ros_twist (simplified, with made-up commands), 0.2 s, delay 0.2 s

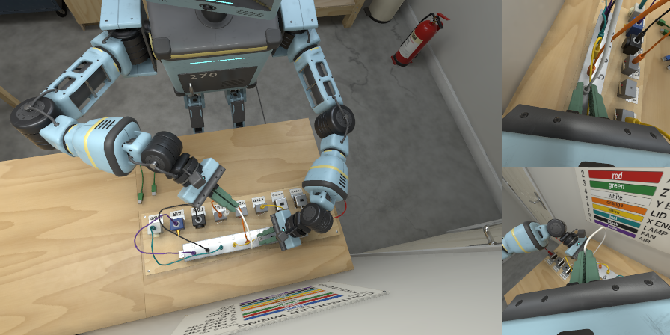R 578 -38 1187, 58 64 -50, 74 -67 1, 2. L 655 54 949, 8 -67 -73, -99 -10 -1, 12. Base. Camera 706 -72 1847, -31 14 -94, 19 98 9

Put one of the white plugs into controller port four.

right_twist: {linear: {x: 0.000, y: 0.000, z: 0.000}, angular: {x: 0.00, y: 0.00, z: 0.00}}
right_gripper: {position: 0.000}
left_twist: {linear: {x: 0.000, y: 0.000, z: 0.000}, angular: {x: 0.00, y: 0.00, z: 0.00}}
left_gripper: {position: 0.000}
cmd_vel: {linear: {x: 0.000, y: 0.000}, angular: {z: 0.00}}
